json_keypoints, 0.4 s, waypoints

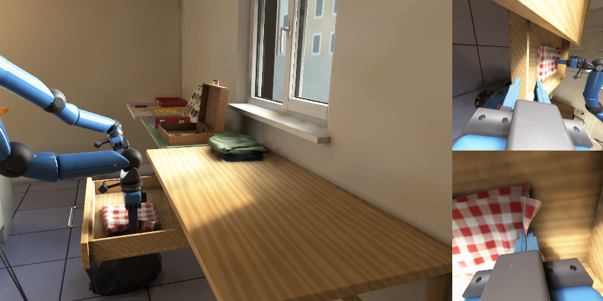R 576 -78 725, 0 1 -100, 0 -100 -1, 4. L 583 368 807, 12 -79 -60, -17 -61 77, 31. Base. Camera 486 -1208 1264, 34 91 -25, 94 -34 2
{"right": {"points": [576.0, -79.1, 845.1, 576.5, -66.0, 725.3, 576.4, -90.2, 725.0]}, "left": {"points": [568.4, 462.8, 879.0, 578.2, 352.2, 826.7, 587.0, 383.4, 787.4]}, "base": [0.0, 0.0, 0.000]}

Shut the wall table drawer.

{"right": {"points": [573.0, -57.7, 934.2, 575.9, -29.8, 816.8, 575.7, -56.1, 813.5]}, "left": {"points": [568.0, 462.6, 879.4, 577.9, 352.1, 827.0, 586.7, 383.3, 787.7]}, "base": [0.2, 0.0, 0.000]}
